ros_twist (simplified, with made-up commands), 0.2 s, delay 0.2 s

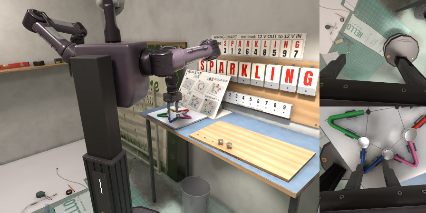R 434 -133 75, 0 0 -100, 61 -79 0, 40. L 327 463 331, 0 0 -100, 0 -100 0, 110. Base. Camera -777 -601 571, 86 40 -33, 40 -91 -5

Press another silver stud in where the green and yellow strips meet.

right_twist: {linear: {x: -0.137, y: -0.202, z: -0.003}, angular: {x: 0.00, y: 0.00, z: 0.00}}
right_gripper: {position: 0.040}
left_twist: {linear: {x: 0.000, y: 0.000, z: 0.000}, angular: {x: 0.00, y: 0.00, z: 0.00}}
left_gripper: {position: 0.110}
cmd_vel: {linear: {x: 0.000, y: 0.000}, angular: {z: 0.00}}
